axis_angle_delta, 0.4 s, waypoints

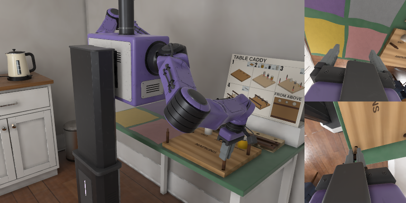R 226 -383 85, 1 21 -98, 100 -7 0, 12. L 418 171 212, 0 0 -100, 1 -100 0, 94. Base. Camera -561 -871 567, 62 72 -29, 76 -65 1

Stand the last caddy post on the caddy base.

right position: 0.1 0.0 -0.2; rotation: 0.08 -0.40 -0.92 0.3; gripper: 0.0
left position: 0.0 0.0 0.0
base: 0.0 0.0 0.0
